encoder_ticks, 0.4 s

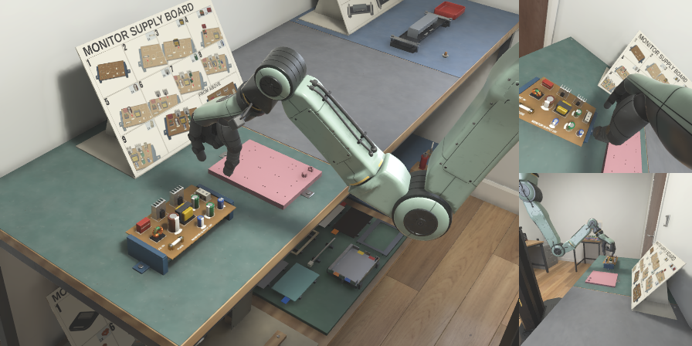R joints 13 13 120 -14 -97 16, 587 -150 136, 0 -1 -100, 82 -58 1, 29, tips 20 23 149, 20 90 150, 8 52 89, -13 48 80. Torso joints 634. Camera 479 887 876, 2 -81 -59, -100 -6 6
2198,2196,3410,1891,943,2228,29,20,23,149,20,90,150,8,52,89,-13,48,80,634

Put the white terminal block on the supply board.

2210,2207,3506,1893,834,2192,41,20,14,149,20,98,150,8,52,89,-13,48,80,634
